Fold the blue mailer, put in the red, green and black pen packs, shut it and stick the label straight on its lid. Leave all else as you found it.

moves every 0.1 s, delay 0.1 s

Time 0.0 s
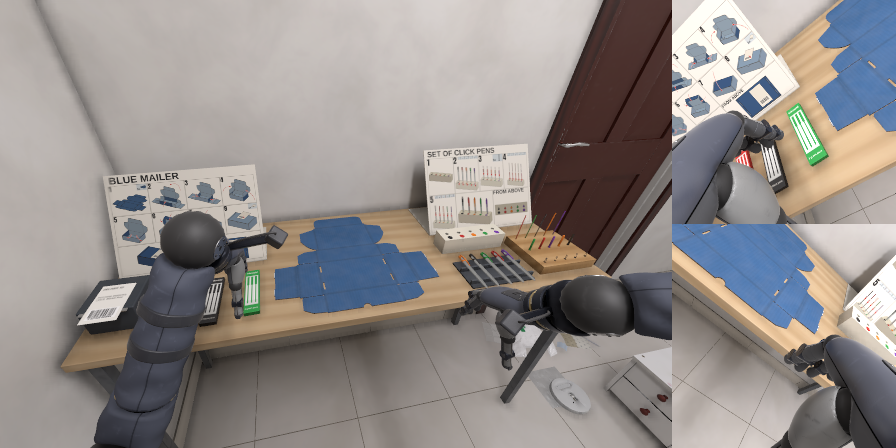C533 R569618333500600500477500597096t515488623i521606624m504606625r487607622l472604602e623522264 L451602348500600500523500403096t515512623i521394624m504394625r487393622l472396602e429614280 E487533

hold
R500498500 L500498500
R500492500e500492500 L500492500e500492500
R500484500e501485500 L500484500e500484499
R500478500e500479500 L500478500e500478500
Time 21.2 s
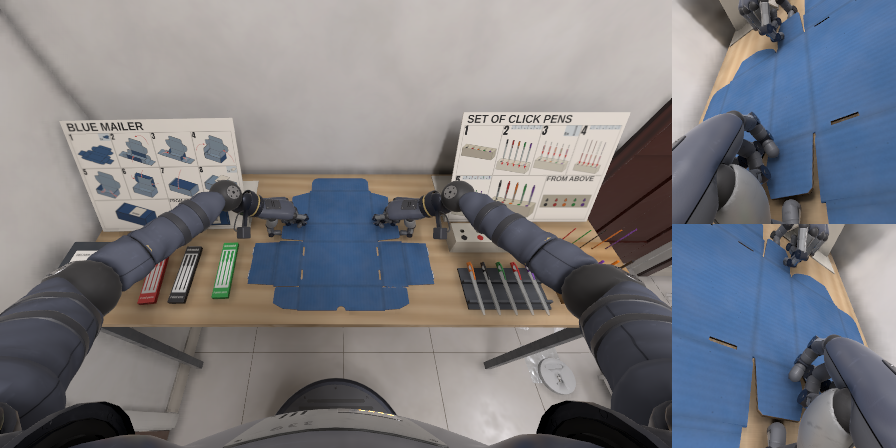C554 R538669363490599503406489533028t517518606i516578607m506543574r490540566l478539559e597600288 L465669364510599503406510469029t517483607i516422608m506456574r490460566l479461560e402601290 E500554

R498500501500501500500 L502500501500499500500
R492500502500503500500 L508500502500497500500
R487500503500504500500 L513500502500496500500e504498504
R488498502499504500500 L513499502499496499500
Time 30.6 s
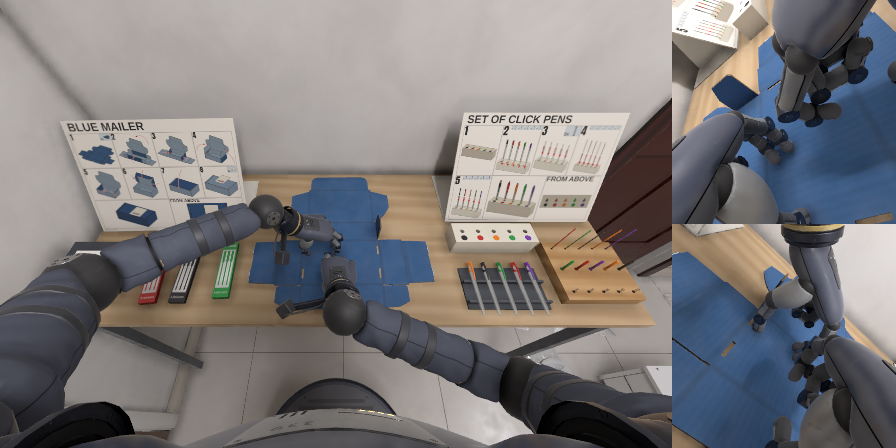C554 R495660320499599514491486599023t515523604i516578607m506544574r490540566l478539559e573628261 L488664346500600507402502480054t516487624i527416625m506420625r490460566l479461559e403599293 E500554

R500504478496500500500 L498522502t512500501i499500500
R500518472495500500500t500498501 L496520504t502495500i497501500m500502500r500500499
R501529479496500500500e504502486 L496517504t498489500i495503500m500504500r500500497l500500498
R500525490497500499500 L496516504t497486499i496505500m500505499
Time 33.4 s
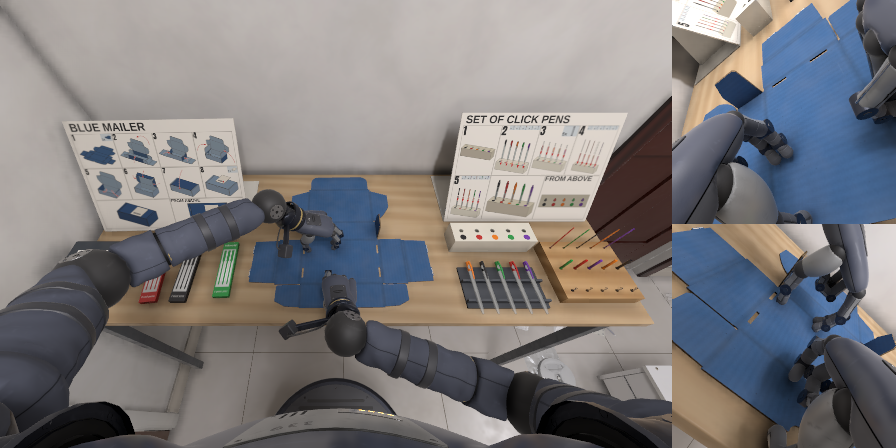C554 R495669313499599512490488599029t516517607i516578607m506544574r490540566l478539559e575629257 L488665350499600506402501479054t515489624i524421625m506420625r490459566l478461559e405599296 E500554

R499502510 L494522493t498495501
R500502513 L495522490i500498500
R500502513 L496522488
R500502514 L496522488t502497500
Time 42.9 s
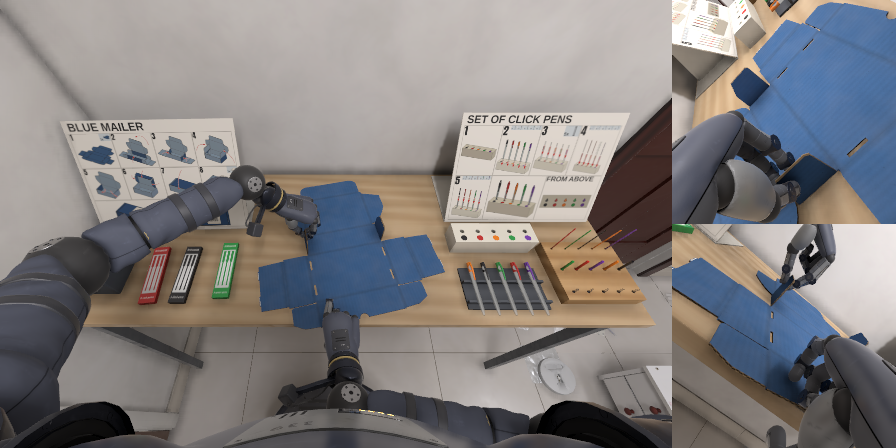C554 R496671297497593537492463592029t516516607i516578607m506544574r490540566l478539559e579630241 L478656353500600506400500495000t515460624i523447625m503450625r490459557l478459551e401593295 E500554

hold
L500500500500503500500t502470485i496516492m502514491r500499500
L500500500500506500500t502468484i495517492m502515491
L500500500500508500500t502468483i494517491
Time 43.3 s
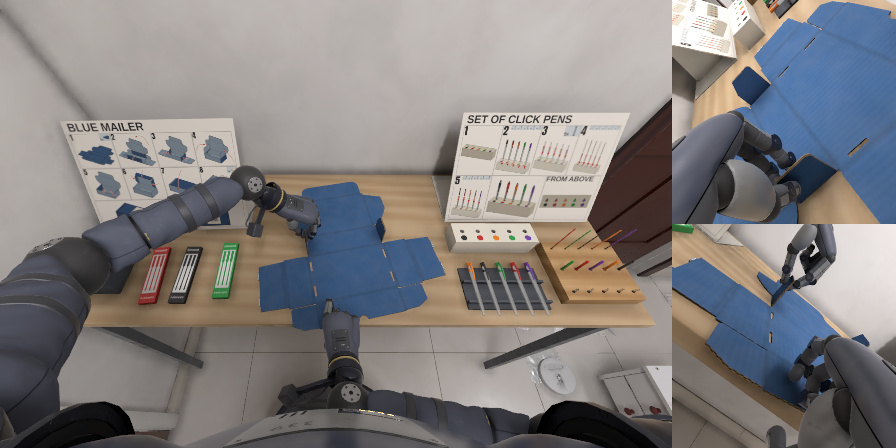C554 R496671297497593537492463592029t516516607i516578607m506544574r490540566l478539559e579630241 L478656352500600505400500496000t516461624i525447625m503450625r490458556l478458551e401593296 E500554

L501500500500508500500t501467483m499514492
L501500500500507500500
L500500500500507500500
L500500500500507500500
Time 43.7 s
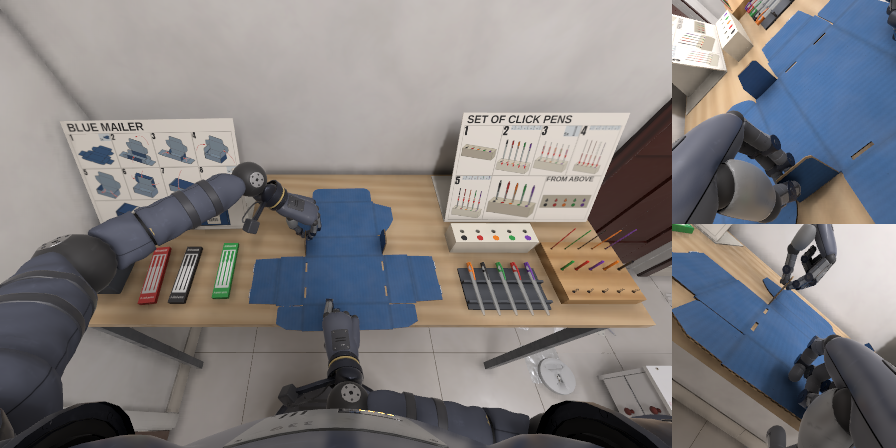C554 R496671297497593537492463592029t516516607i516578607m506544574r490540566l478539559e579630241 L478656352500600506400500507000t516460624i522448625m507449625r490457556l478458551e403593297 E500554

L500500500500507500500
hold
hold
hold
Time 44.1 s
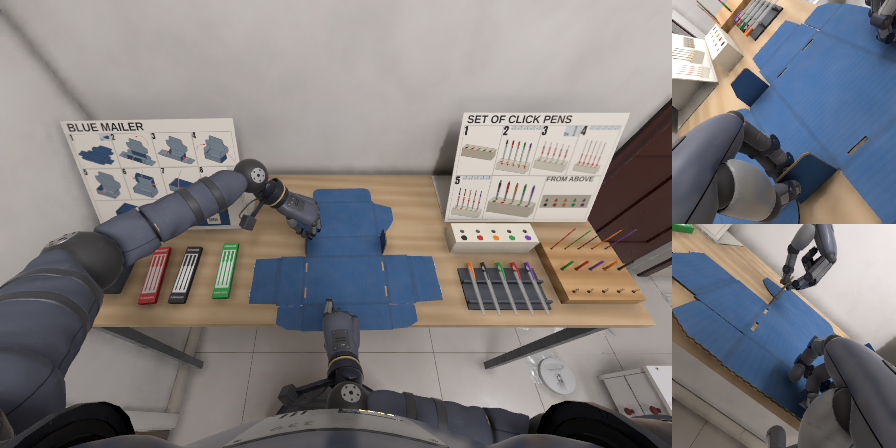C554 R496671297497593537492463592029t516516607i516578607m506544574r490540566l478539559e579630241 L478656352501600505401500516000t516460624i522447625m507450625r490457556l478458551e405593298 E500554

Lt500483493i499509496m499507496
Lt501500500i500501500m500501500
Lt500501500i500499500m500499500
Lt500502500i500497500m500497500
L500500500t499503500i500496500m500496500
Lt499507500i500492500m500488500r500501502l500501501
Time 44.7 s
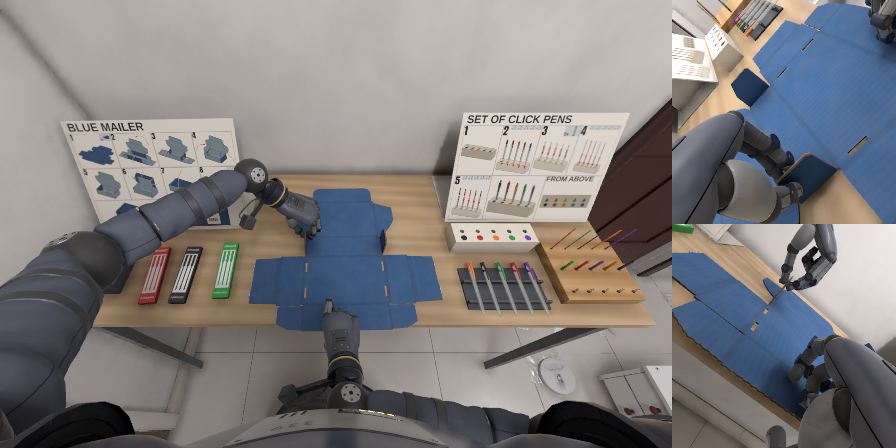C554 R496671297497593537492463592029t516516607i516578607m506544574r490540566l478539559e579630241 L478656353501600506401500516002t517463624i523445625m507448625r490457556l478458551e405593298 E500554

Lt499509500i500492500m500488500r500502504l501503503
Lt499506500m500491500r500501503l500501504
Li501497500r500501506l500501503
Ll500500506
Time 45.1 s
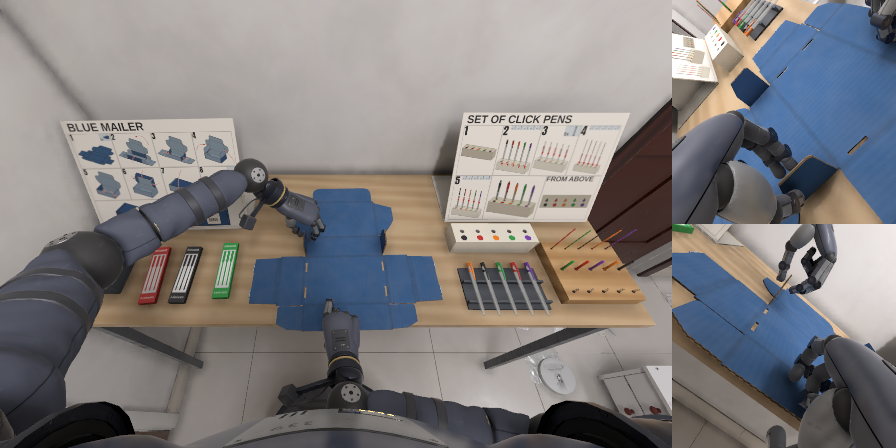C554 R496671297497593537492463592029t516516607i516578607m506544574r490540566l478539559e579630241 L478656353501600505401500516020t515471624i523437625m507436625r490459559l478460553e405593298 E500554

Lr500501505
hold
Lr500500502
hold
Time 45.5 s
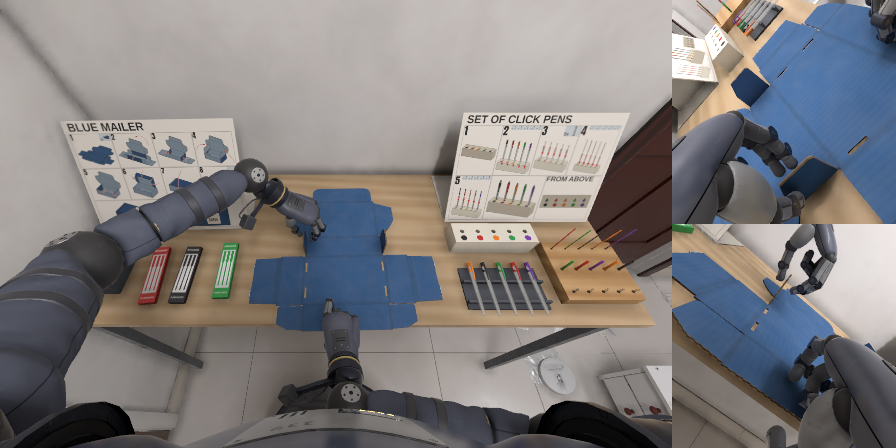C554 R496671297497593537492463592029t516516607i516578607m506544574r490540566l478539559e579630241 L478656353501600505401500516021t515471624i524436625m507435625r490460565l478460559e405593298 E500554

L500500493t500508500i500491500m500492500
L500500480t500515500i500484500m500485500
L500500470t500514500l501501500
L501500467e482499488
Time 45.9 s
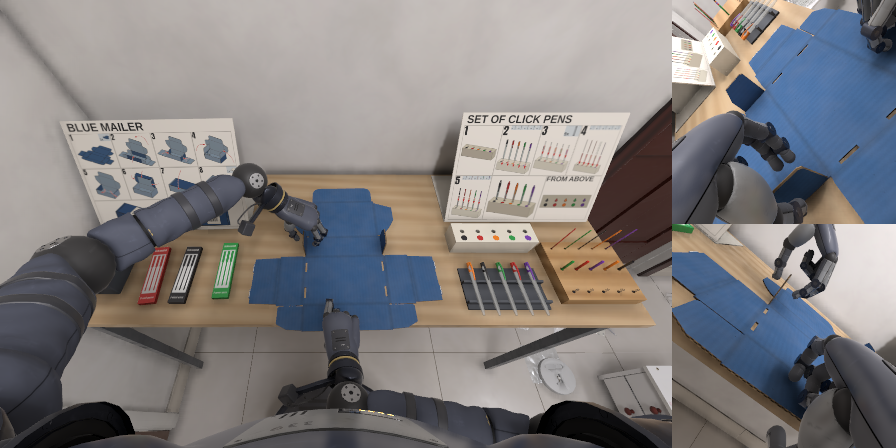C555 R495671297497593537492463592029t516516607i516578607m506544574r490540566l478539559e579630241 L478656347501600505401500516042t515481624i524425625m507425626r490459566l478460559e402593296 E500554

L505502473499496500500
L511505483499489500500
L515507490500485500500
L517506494500484500500
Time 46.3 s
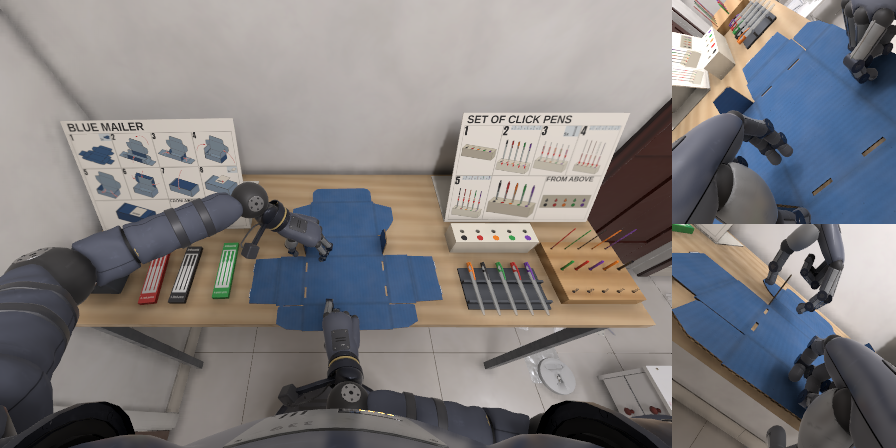C554 R496671297497593537492463592029t516516607i516578607m506544574r490540566l478539559e579630241 L481657338500600505400500505052t515487624i524420625m507420625r490460566l479461559e397594292 E500554

L517506495500484500500
L517507495500484500500
L513510496500487500500
L507515498500492500500
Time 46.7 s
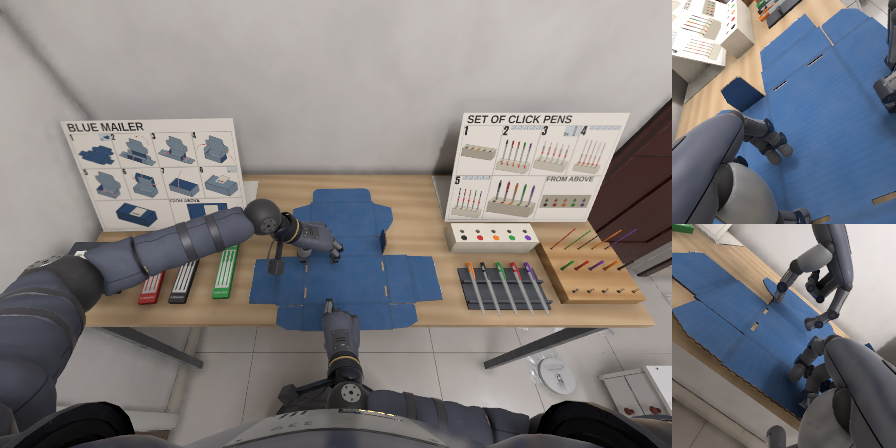C554 R496671297497593537492463592029t516516607i516578607m506544574r490540566l478539559e579630241 L488660335499600505402500482052t515487624i524420625m507420625r490460566l479461559e398597290 E500554

L503517500
L501518499
L499513500
L497514499
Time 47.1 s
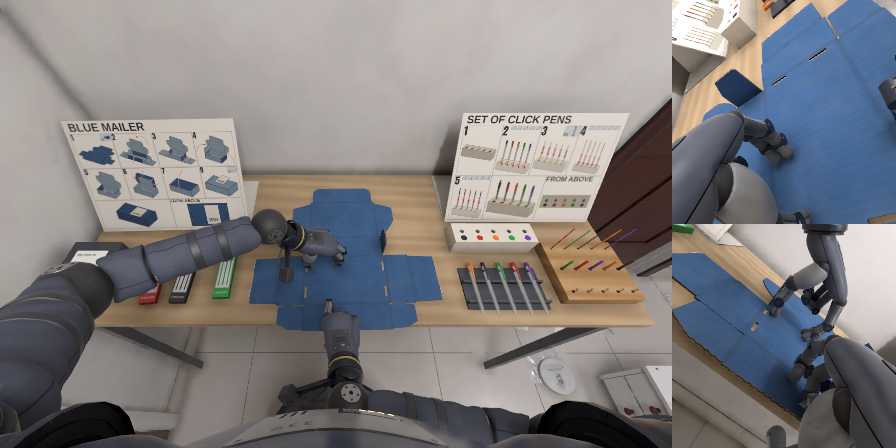C554 R496671298497593537492462592029t516516607i516578607m506544574r490540566l478539559e579630242 L490665336499600505402500478052t515488624i524422625m507420625r490460566l479461559e400601290 E500554

Li500497501
Lm499499500
Lt501497500i500496501
R500500505e501500506 Li500495501
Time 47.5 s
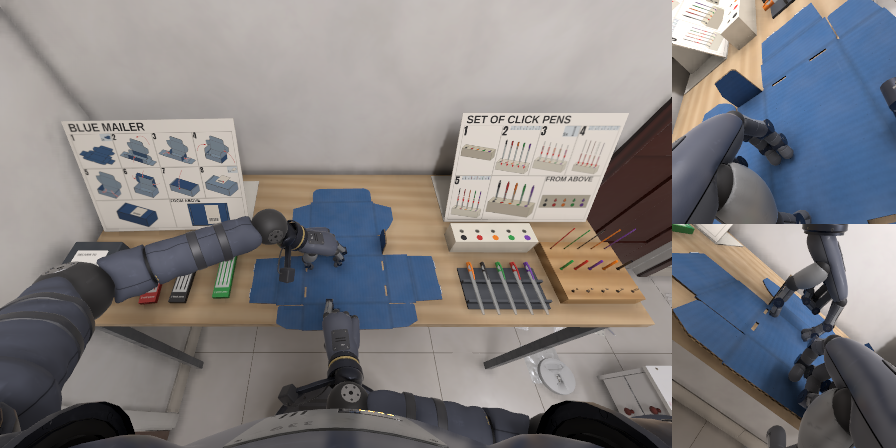C554 R496671298497593537492462592029t516516607i516578607m506544574r490540566l478539559e579630242 L490665336499600505402501478053t515488624i524422625m506420625r490460566l479461559e401601290 E500554

R501500512500499500500 Lt501497501
R502499516 Lt501497501i500494501
R503498516499499500500 Lm501500500
R502495513496499500500 Lt501497500i500494501
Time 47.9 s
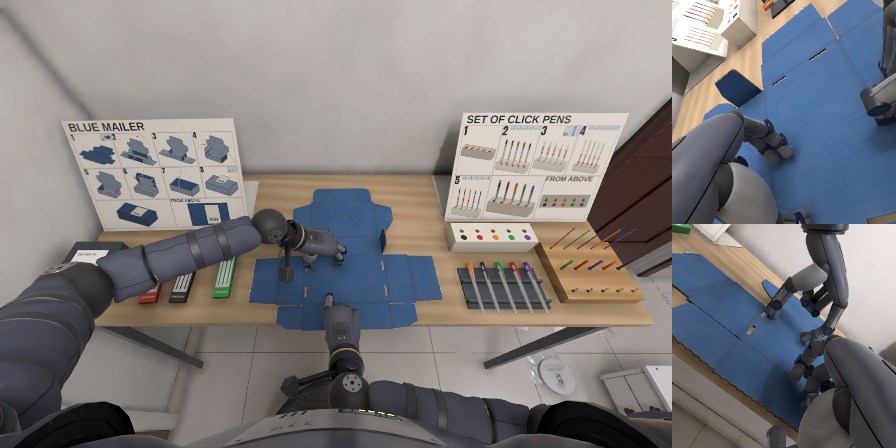C554 R496671302497593537491462592029t516516607i516578607m506544574r490540566l478539559e580630245 L490665336499600505402500478052t515488624i524422625m506420625r490460566l479461559e400600290 E500554

R501491508493499499500 Lt501497500i500493501
R500489505490500499500
R501490506486500499500 Lt501496500
R502491507483500498500 L498514500i500492501
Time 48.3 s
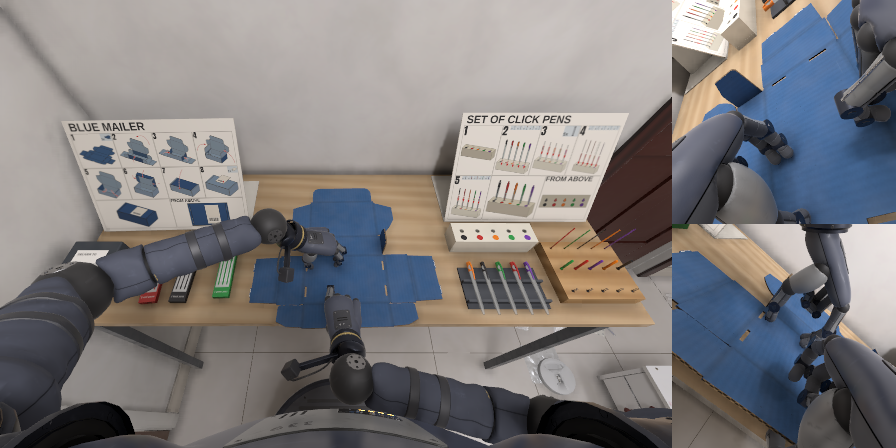C554 R497668304497596527490473596030t516515607i516578607m506544574r490540566l478539559e580629248 L490664336500600505402501478052t515487624i524421625m507420625r490460566l479461559e401600290 E500554

R504493507482500498500e495499516
R505491507485500499500i500499500e496498517
R506486509489500499500t499506499i500494499m500500498r500500499l501500499
R508483511493500499500t500512498i501489497m500500497r500500497l501500497
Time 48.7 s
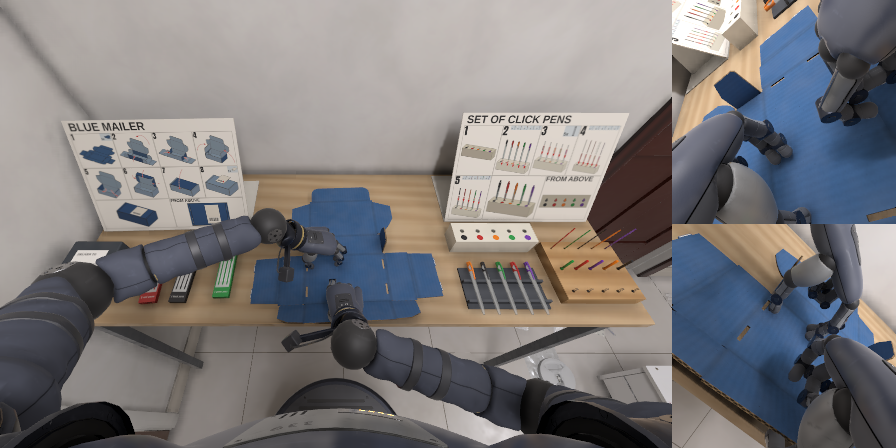C554 R498664305499600505490495599030t517515608i516577607m506543574r490540566l478539559e578629253 L490664336500600505403501478052t516486624i523419626m507420625r490460566l479461559e401600290 E500554

R512484513t500518495i502485494m500500497 Li501494500
R516487515499501502500i502489496m500500497r500500497l501500497 Li502495500
R519493517501503505500t500512496i501493498m500500497r500500497l501501497 Lt499499501i503497500
R522497521503505507500t500506498i500497501m500500497r500500497 Lt499501501i503499500
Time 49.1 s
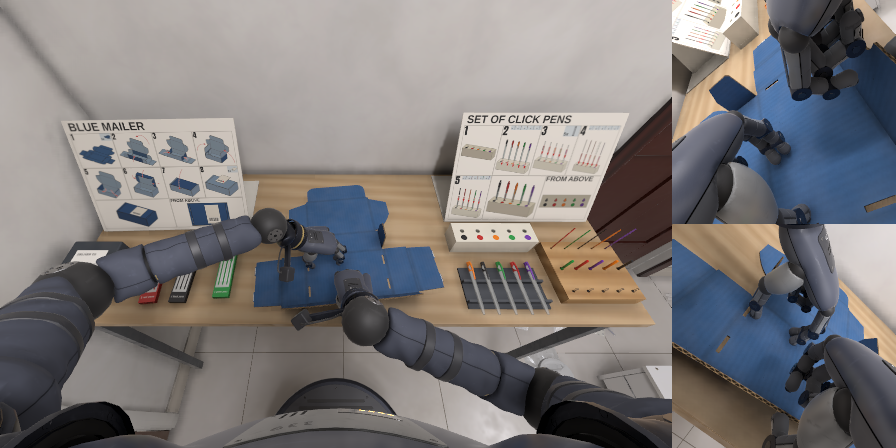C554 R503658309498600501490499600009t518529605i519562603m506543570r490540563l479539556e581627257 L490664336500600506403501477052t516484624i522415626m507420625r490460566l479461559e401600290 E500554

R524498526503506507500t499493501i498508505m500500502r500501504l499501504 Lt498501501i503500500
R524500528503505507500t498490502i498509505m500501504r500501504l499501504 Lt498502501i502501500
R522503529505502508500t498492501 Li502502500
R519507526507501507500t498497500m500500503r500500502l500500501e524488496 Lt499502500i501503500
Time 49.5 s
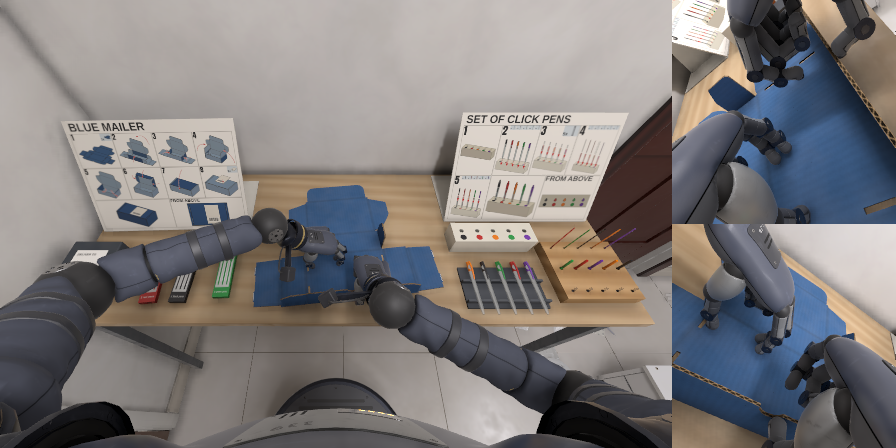C554 R511657319488599507498493600020t518521607i517568607m506544572r490541565l478540558e589624256 L490664336499600505403500477052t515484625i524415625m507420625r490460566l479461559e401601290 E500554

R515510522508500504500t498500499e516492495 Lt499503500i501504500
R509511516507500501500t498502499e508497496 Li501504500
R504512511t498503499m500500501e502500498 L495514498i501504500
R501512508501500500500t498504499l501499501 Lt499502500i501505500
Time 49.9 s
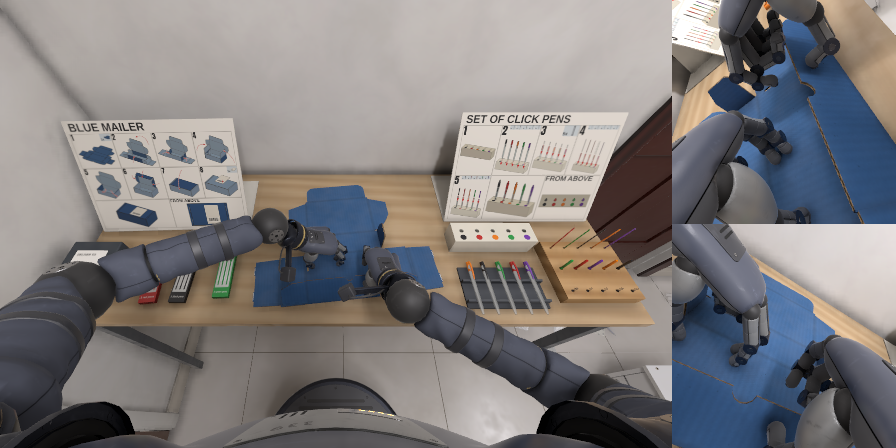C554 R516660327482597516498483599022t518519607i517570608m506543574r490540566l478540559e595621254 L490664336499600506403500477053t515486624i524417625m507420625r490460566l479461559e401601290 E500554

R501512508t498504499
R502510507t498504499 Li500506500
Rt498504500 Lt499503501
Lt500503501i500506501
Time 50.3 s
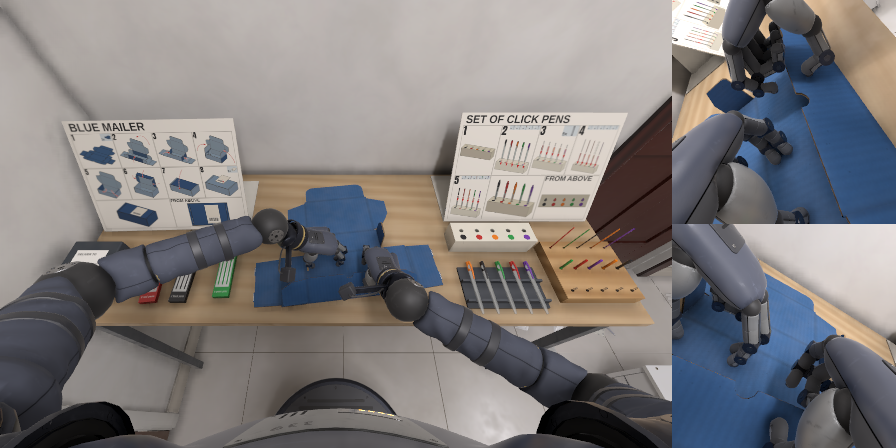C554 R516662328482597517498483598019t517523605i517570608m506544574r490540566l479539560e595621255 L490664337499600506403501477052t514486624i524418625m507420625r490460566l479461559e401601291 E500554

Rt498503501
R501507504 Lt501504500
R502507504t498503502 Li500504500
R501507506500499499500 Lt502503500
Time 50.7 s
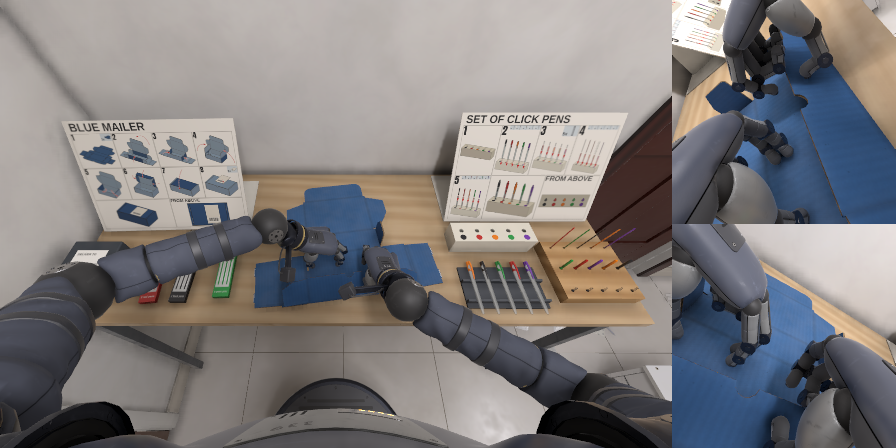C554 R516662328482597517498483598018t517524605i517570608m506544574r490540566l479539560e595621255 L491664337500600506403501477052t514486625i524420626m507420625r490460566l479461559e401601291 E500554

R501508508500496499500 Lt502503500
R500509510500493499500
R500509511500492499500t499502502
R500509511500494500500 Lt502503501
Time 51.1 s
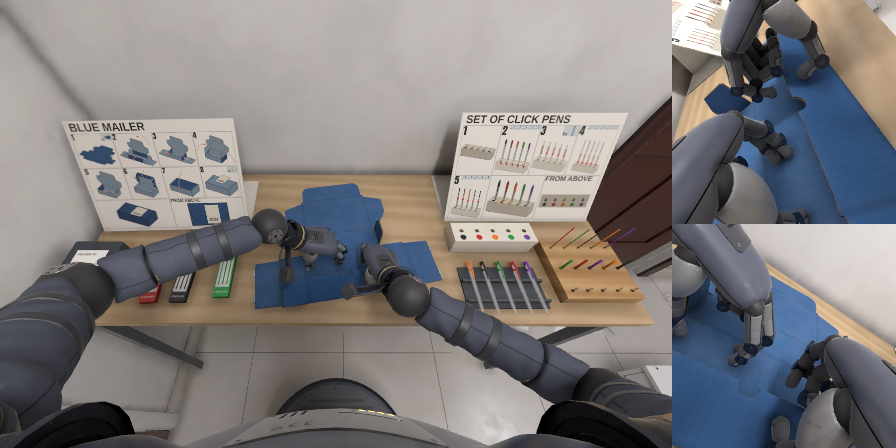C554 R515662330481597516491482598018t516524605i517570608m506544574r490540566l479539560e596620256 L490664337500600506403502477052t514487624i523420626m507420625r490460566l479461559e400601291 E500554

R501508508500497500500 Lt503502501i501503500
Rt500502502
Li501502499
hold
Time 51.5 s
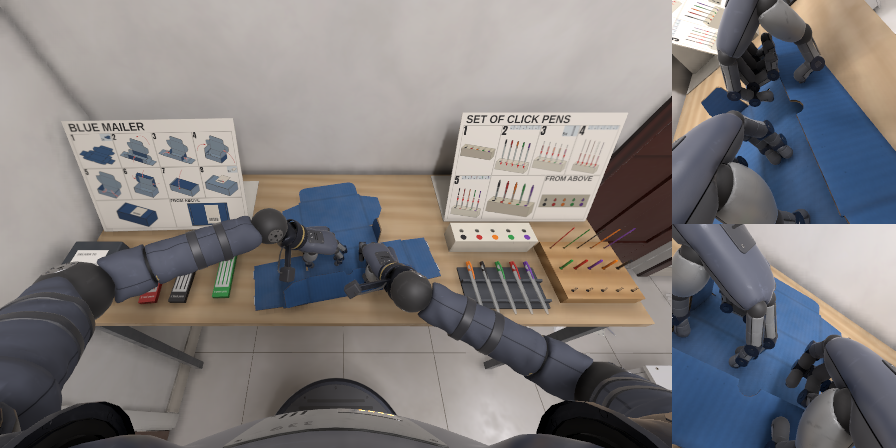C554 R515662331480597515487482597018t516524605i517570608m506544574r490540566l479539560e597619258 L490664337500600506403501477052t514487625i523421626m507420625r490460566l479461559e400601291 E500554

R502504502498499499500 L496514499499498501500
R503496498494496498500 L496514501499493500500t504502500i501501500
R506490491492495498500t500502501 L495515502499490500500t505502500
R510487484493497499500 L495515503499488500500i500499501
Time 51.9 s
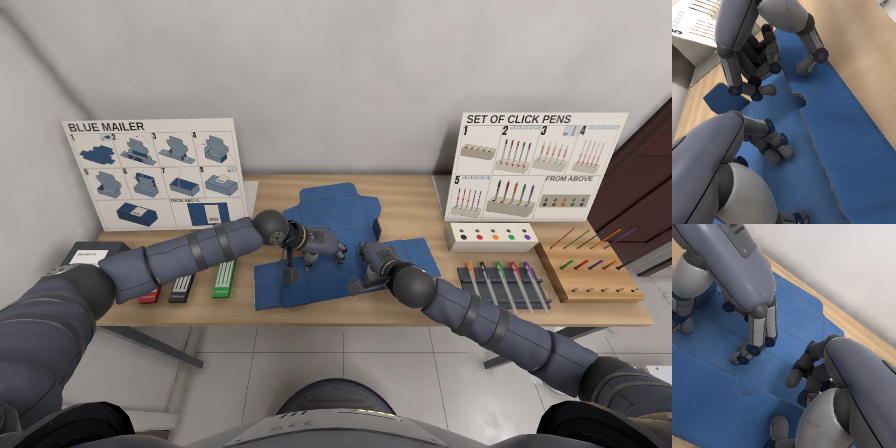C554 R516660329481598509483487598017t516524607i517570608m506544574r490540566l479539560e599618259 L490664337499600506404500471052t513488624i525423625m507420625r490460566l479461559e401601290 E500554

R514490477495499499500 L495515502499490500500t506501501i499498501
R515494472 Lt506500501i498497501
R515489473t499492501i499508500 L496515500i498496501
R513475480501499500500t499491501e521484491 Lt507499501i498495501
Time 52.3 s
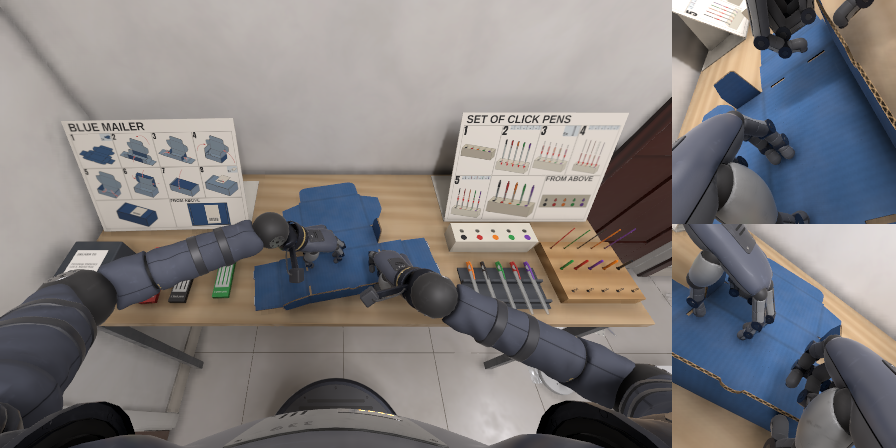C554 R521656318482598504481493598016t517525607i517570608m506544574r490540566l479539560e606613256 L490664338499600505408501462052t513488624i525423625m507420625r490460566l479461559e401603288 E500554

R518474483504498498500t499492500e525478490 Le499501498
R528487481508496497500 Lt507498501i498494501
R537499477510495496500t500499499 L496515499t508498501i498493501
R540503476511494496500
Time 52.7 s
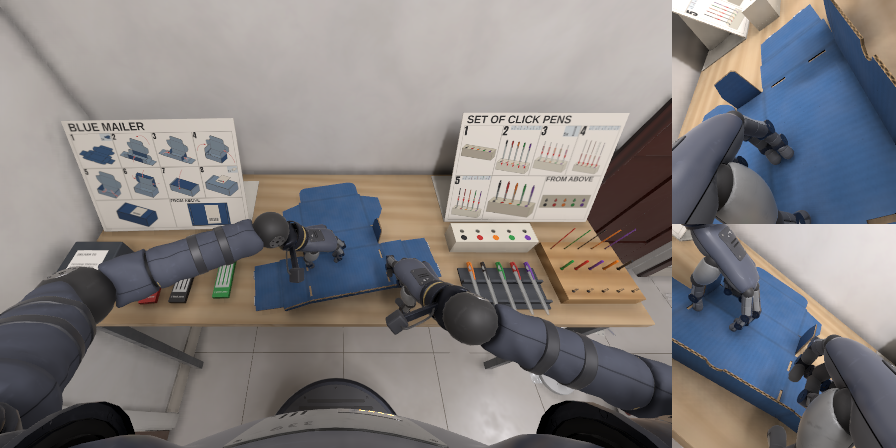C554 R531647309484598512477485596029t516516607i516578608m506544574r490540566l479539560e617604249 L490664338499600505407501462053t514488625i524422625m507420625r490460566l479461559e401602289 E500554

R540502476512494496500 Lt507498500i499493500
R539502476511494496500 Lt507498500
R529503482508495497500 Lt507497500i500493500
R514502492504497498500 Lt508497500
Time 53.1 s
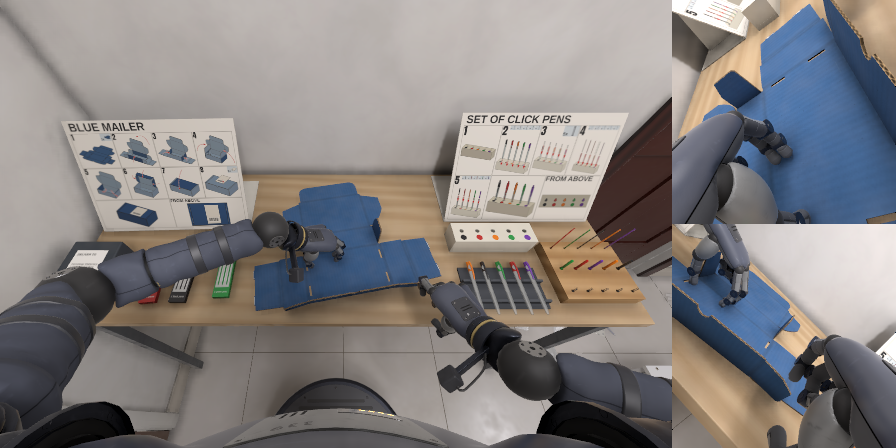C554 R548647299489596527468471590029t516516607i516578608m506544574r490540566l479539560e631583236 L490664338498600505407501462053t514488624i523420625m507420625r490460566l479461559e401602289 E500554

hold
Li500494501
hold
hold
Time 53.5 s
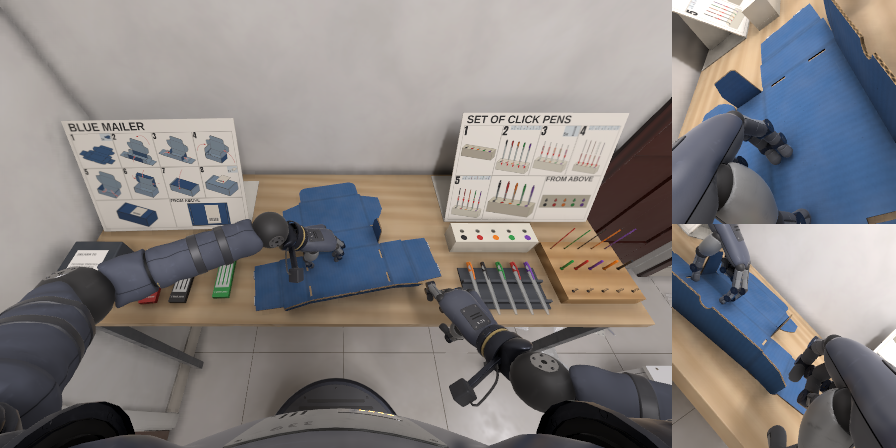C554 R550648298489595529466469589029t516516607i516578608m506544574r490540566l479539560e633577234 L490664338499600505407501462053t515487624i523420625m507420625r490460566l479461559e401602289 E500554

hold
R501502503 Li500493500
R501502504 Lt507497500
hold
Lt507496501
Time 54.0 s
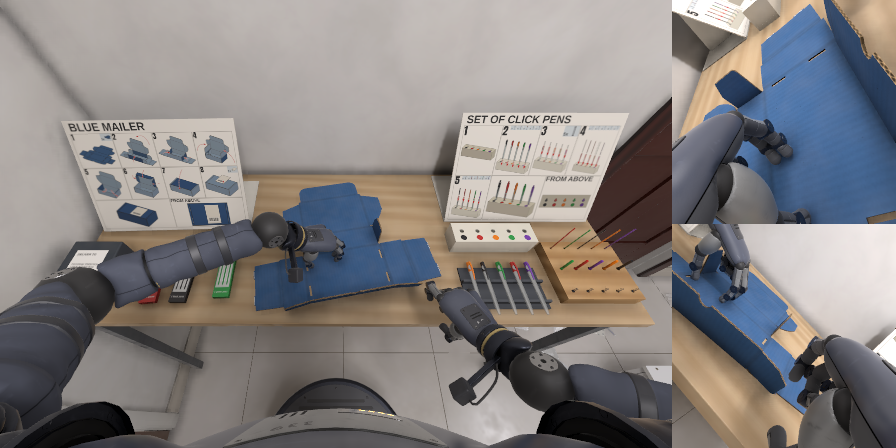C554 R550648298489595529466469589029t516516607i516578608m506544574r490540566l479539560e633577235 L490664338499600505407501462053t515487624i524420625m507420625r490460566l479461559e401602289 E500554

hold
hold
Rt501498504i500503505m500500504
Rt502491512i502512514m499505522
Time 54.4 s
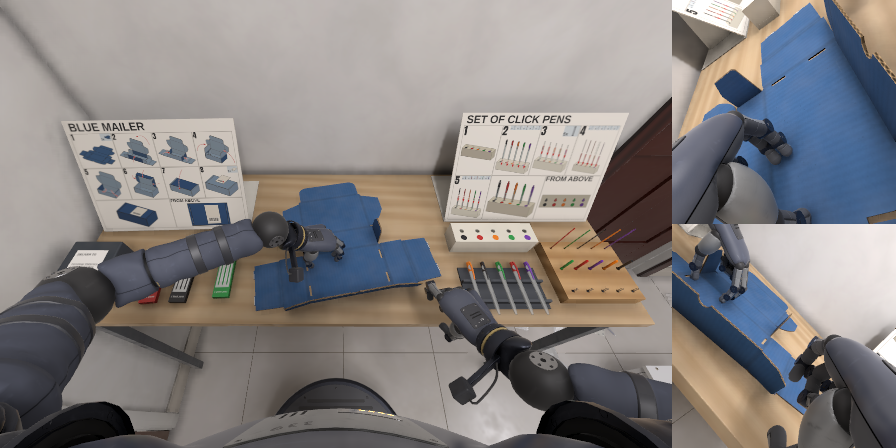C554 R550648298489595529466469589029t516516607i516578608m506544575r490540566l479539560e632577235 L490664338498600505408500462053t515487625i524419625m507420625r490460566l479461559e401602289 E500554

Rt501482516i503521516m499528544 Li500495501
Rt498475512i505522510m500552544
Rt498480504i506515502m501552527
Rt499489500i505505500m501537508
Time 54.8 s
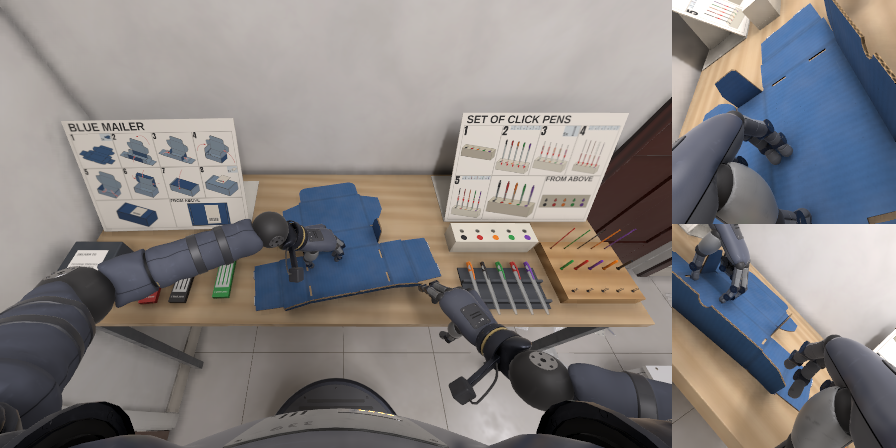C554 R550648298489595529466469589081t516495624i520603625m505579623r490540566l479539560e633577235 L490664338499600505408501462053t515487625i524419626m507420625r490460566l479461559e401602289 E500554

Rt500496499i503502500m501518500 Li500495500
hold
Lt506496500
Rm500501500
hold
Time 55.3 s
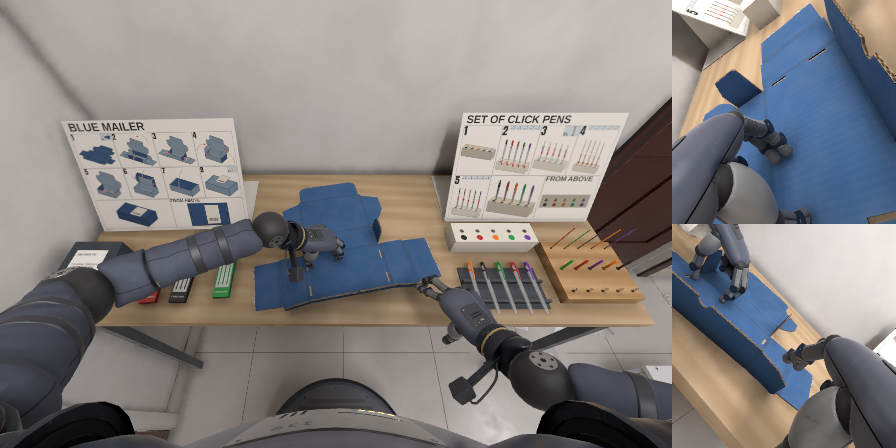C554 R550648298489595529466469589096t515488623i523605625m506607625r490540566l479539560e633577235 L490664338499600505408501462053t515487625i524419626m507420625r490460566l479461559e401602289 E500554

hold
Lt506496500i500496500
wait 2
R501505503t500510502i500494501m500491500 L500504489t506495500
R501510504i500494501m500489500 L502495478
R501511504i500496500m500495500 L506493467i501499500
R501510502m500497500 L508495461t496502500i501503500
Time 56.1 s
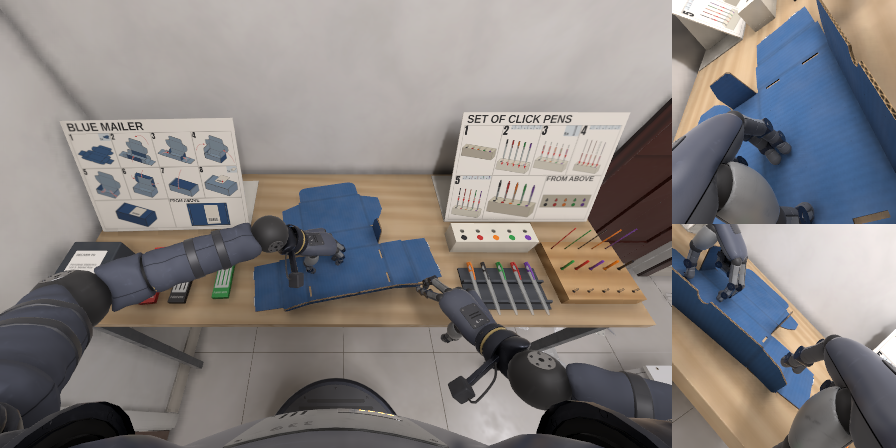C555 R550650298489595529466469589089t516495624i523598627m506599625r490540566l479539560e632578233 L490664333498600504408500462051t520483625i523416626m507420625r490460566l479461559e399602286 E500554

R501510501i501504498 L507503464t495504500i500504500
R500511503t499503500m500495500 L504509474t495504500
R499514507t499503500i501509498m500495500 L502515487
R498517510t500503500m500495500e495514503 L501517496i500501500
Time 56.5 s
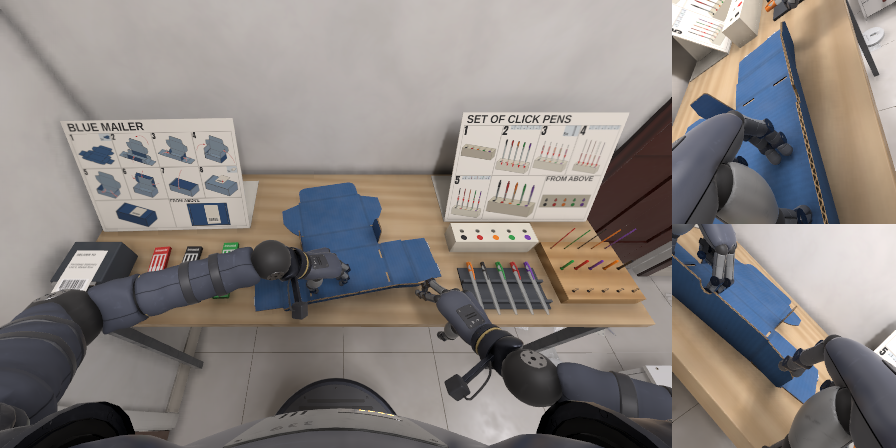C554 R551654300489595529466469589083t515498625i523595627m506596625r490540566l479539560e631582233 L493664319498600505408500461052t516486625i524419626m507420625r490460566l479461559e397606280 E500554

R498518511t500499500i500507498m500499500 L499518498
R499518511t500508500i500498500m500496500r500500499l500500499
R499512508t500501500i500499500m500499500l500500499 Lt501497500
Rt500501499i500492499l499500500 Li502497501
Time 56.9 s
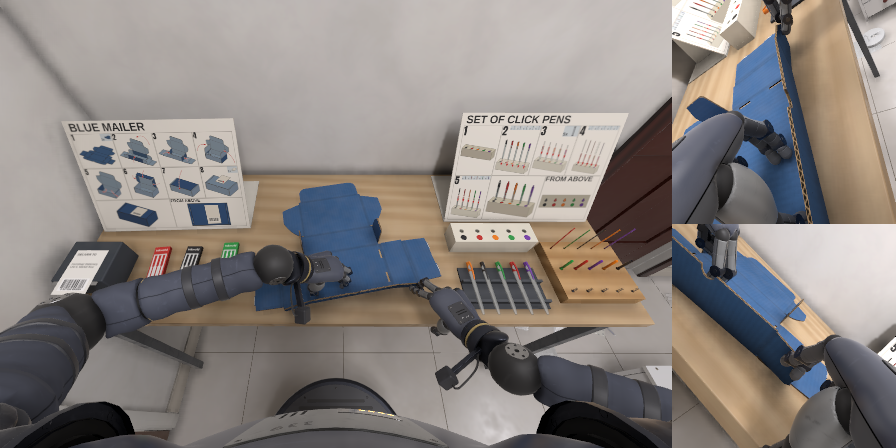C554 R550661304489595529466469589080t515501625i524600626m506592625r490540566l479539560e628588235 L494665319499600506408501461054t514489624i523422625m507420625r490460566l479461559e398607281 E500554

Rl500500501 Lt501496501
Rt500499500r500500501 Lt501495501i502496501
Rt500511501i500503500m500496500r500500499l501500499 Lt501495501i502495501
Rt500500501i500499500m500501500r500500501l501500500 Lt501495501
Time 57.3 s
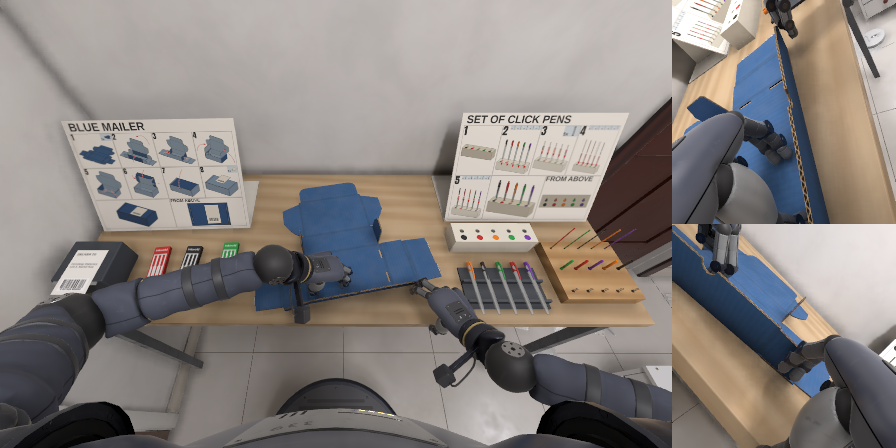C554 R550662305489595529466469589074t515502624i524592625m506590625r490540566l479539560e628589235 L494664319499600505408501461054t514489624i523422625m507420625r490460566l479461559e398607280 E500554

R500499509t500501500m500499500 Lt502494500i503495500
R499495523t500505500i500493500m500497500r500500499l500500499
R496493532499501500500t501515499i500492500m500493499r500500497l500500497 Lt502494500i503495500
R493493530497503499500t501525497i499487500m500488498
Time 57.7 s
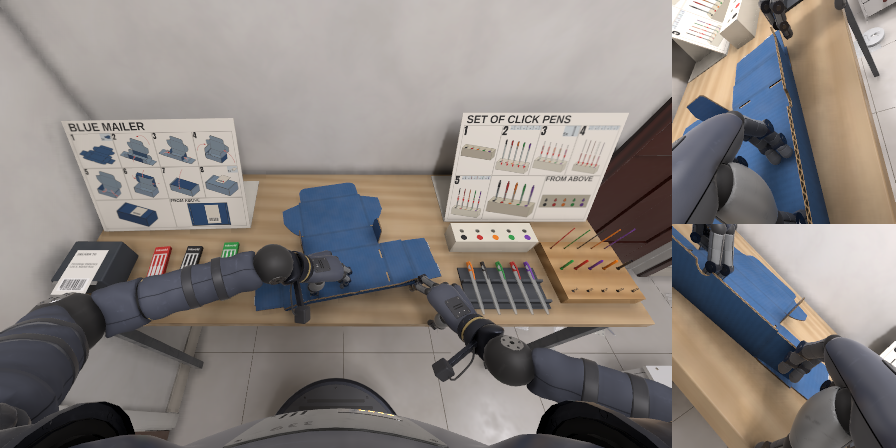C554 R550661309489595529466469589068t515506625i524590626m506588625r490540566l479539560e627590237 L494664319498600505408501461053t515488624i524420625m507420625r490460566l479461559e398607281 E500554

R488494525495506499500t501521496i499487499m500489498r500500497l501500497 Lt502494501
R483494522493508498500t499491500i501500500m500503501r500500502l500500502 Li502495501
R478495518491509498500t499486502i501504500m500504502l500500502 Lt502493500
R475497514490509497500r500500502l500500503 Lt502493500i501496501
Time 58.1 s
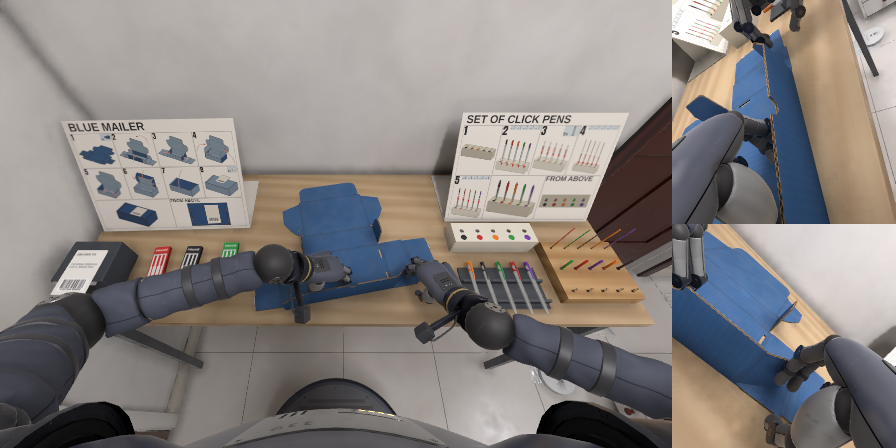C554 R545659319493597523473475593033t516527623i523575625m506576624r491540563l479539557e623597245 L494664319498600505408500461054t515488625i524420625m507420625r490460566l479461559e398607281 E500554

R475498509491508498500t500499500i501499500m500496500r500500501e475525524
R477498504492506498500m500496500l500500501e477520521
R481500501493504498500t500507500i501495500m500495500 Lt502492500
R484501500494502499500t500505500i500495500m500495500 Li501495501
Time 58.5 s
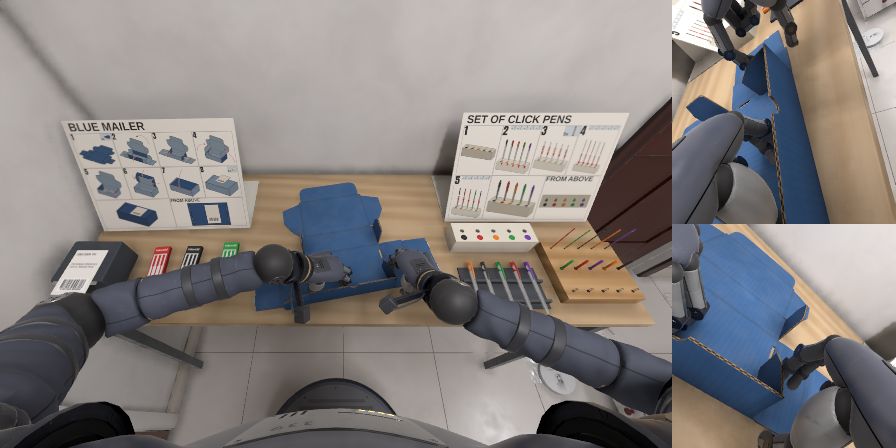C554 R535657322498599511483488598048t515515624i524578626m506578625r491540565l479539559e613607255 L494664319499600505408501461053t514488624i524420625m507420625r490460566l479461559e398607281 E500554

R488501500495500500500t500510500i500495500m500495500 Lt503492500
R491502500497498500500t500504500i500501500m500495500 L498518499
R493502500497497499500t500506500i500499500m500493500 Lt503492500
R495501500t500504499i500496499m500498499l500500499
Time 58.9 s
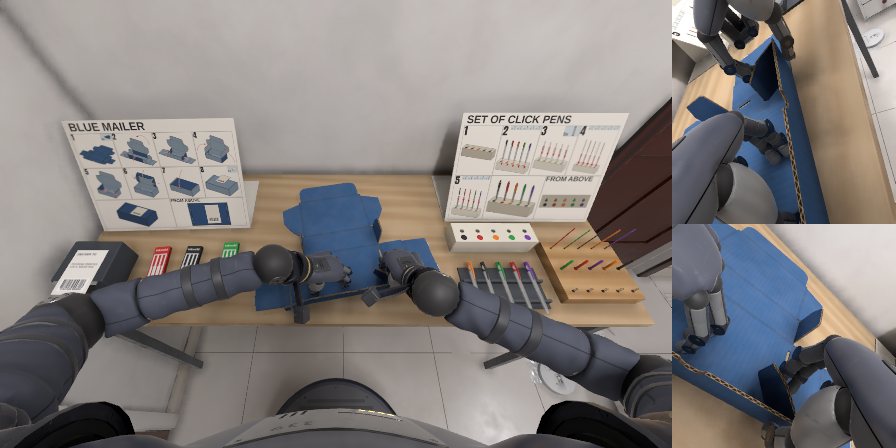C554 R530657321499600505484495599034t515524624i524573626m506572625r491540566l479539560e608611259 L494664319499600505408501461053t514488624i524420626m507420625r490460566l479461559e398607281 E500554

R496501500497498500500t501511497i499491498m500496498r500500497l500500497 Lt503491500
R497501500497499500500t502516495i499490498m500495497l501500497
R498501500t502507498i500496499m500499499
R498501500499500500500t502508498i500495500m500497500r500500497l501501497 Li500495501
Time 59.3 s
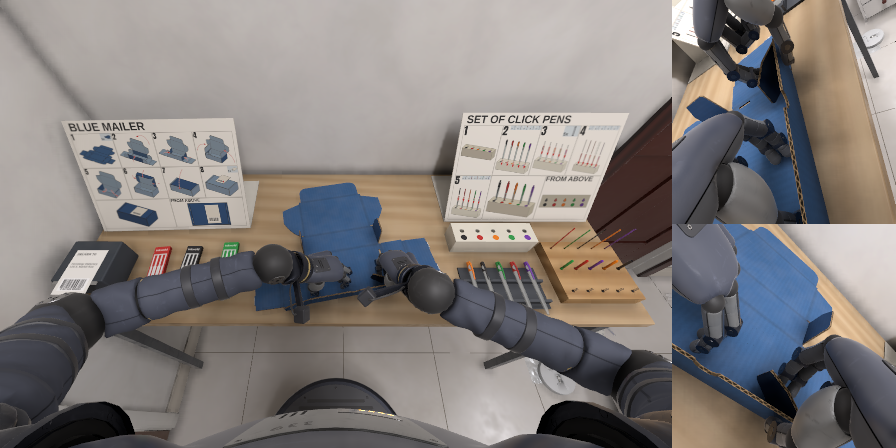C554 R528657320500600501481499598022t515530623i523568624m506567623r491540563l479539557e606612261 L494664319499600505408501461053t514488624i524420626m507420625r490460566l479461559e398607281 E500554

R498501500i500495499m500498500
Rt501507499i499494500m500496500r499500497 Lt504490500
Rt501508498i499494499m500495499r499500497l500500498
Rt501508498i500494499l500500498 Li501494500
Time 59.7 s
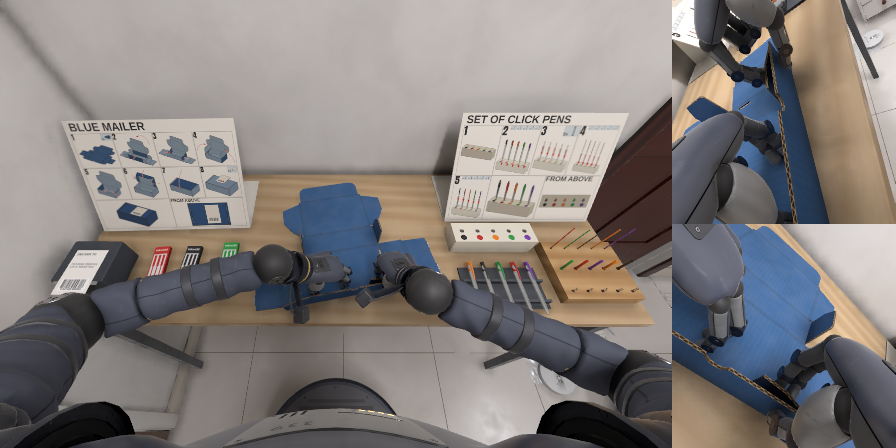C554 R527657319500600500481500598013t515535622i523563624m506563623r491540560l479540554e606612261 L494664319499600505408501462053t514488624i524420626m507420625r490460566l479461559e398607281 E500554

Rt501508498i500494499m500496500r500501497l500500498
Rt501504499i500497499l500501498
Rt500502500i500498500m500499501 Lt504490499i501495500
Rt500503500i500497500m500499501r500501499
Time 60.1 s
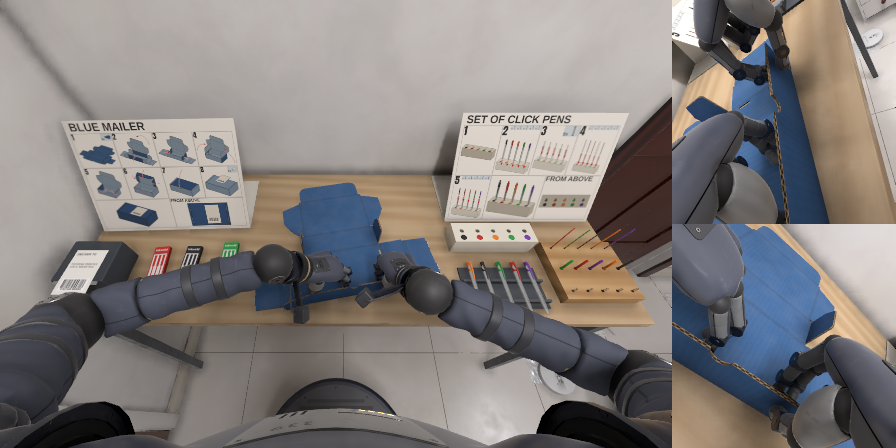C554 R527657319500600500481500598005t515539621i523560624m506558623r490541557l478541552e606612261 L494664319499600505408501462053t514487625i524420626m507420625r490460566l479461559e398607281 E500554

Rm500499500r500502499l500501499 Lt505489499
Rt501505499i500496499m500498499
Rt501506498i499495498m500497499 L498516500
Rt501507498 L498506502
Rt501510497i499494498m500497499 L497496506500501501500
R497501502500503500500t502513495i499493498m500496498 L496492511500502501500i500498500
